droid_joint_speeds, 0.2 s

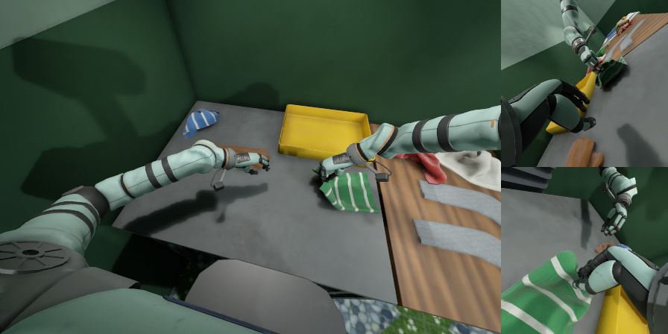R joints 103 44 -132 84 -6 41 60, 487 -125 865, -1 2 -100, -12 99 2, 1, tips 13 28 105, 18 41 105, 3 42 107. L joints 30 49 -40 111 77 -38 -7, 457 84 882, 21 -37 -91, -46 78 -42, 22, tips 9 -23 104, 18 -61 105, 3 -53 105. Torso joints 265. Base. Head 14 49. Camera 121 20 1382, 56 16 -81, 25 -97 -3

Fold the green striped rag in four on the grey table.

[-0.09, 0.34, 0.10, -0.05, -0.10, 0.41, -0.33, 1.00, 0.000, 0.000, 0.000, 0.000, 0.000, 0.000, 0.000, 0.000, 0.000, 0.00, 0.00, 0.00, 0.00, 0.00, 0.00, 0.00, 0.73, 0.000, 0.000, 0.000, 0.000, 0.000, 0.000, 0.000, 0.000, 0.000, 0.000, 0.000, 0.000, 0.00, 0.00, 0.00]
